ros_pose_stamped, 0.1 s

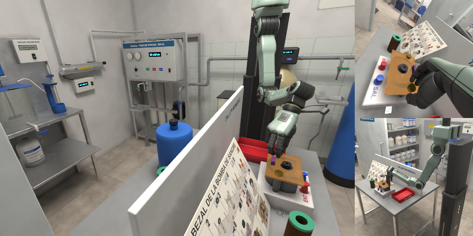R 640 148 149, 0 0 -100, 88 -48 0, 34, tips 19 30 148, 31 83 150, 8 84 150, -13 48 80. Base. Camera 1381 86 576, -80 -46 -38, -48 88 -5
pose: {position: {x: 0.6402, y: 0.1484, z: 0.1487}, orientation: {x: 0.860, y: 0.510, z: -0.001, w: 0.002}}
gripper: {position: 0.0340}
thumb: {thumb_x: 0.0191, thumb_y: 0.0304, thumb_z: 0.1483}
index: {index_x: 0.0308, index_y: 0.0834, index_z: 0.1500}
middle: {middle_x: 0.0081, middle_y: 0.0835, middle_z: 0.1496}
ring: {ring_x: -0.0135, ring_y: 0.0483, ring_z: 0.0797}
base: {forward: 0.0000, left: 0.0000, turn_left: 0.000}

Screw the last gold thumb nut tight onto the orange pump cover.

pose: {position: {x: 0.6402, y: 0.1486, z: 0.1477}, orientation: {x: 0.772, y: 0.635, z: 0.000, w: -0.002}}
gripper: {position: 0.0351}
thumb: {thumb_x: 0.0197, thumb_y: 0.0296, thumb_z: 0.1485}
index: {index_x: 0.0308, index_y: 0.0833, index_z: 0.1501}
middle: {middle_x: 0.0082, middle_y: 0.0837, middle_z: 0.1497}
ring: {ring_x: -0.0134, ring_y: 0.0483, ring_z: 0.0798}
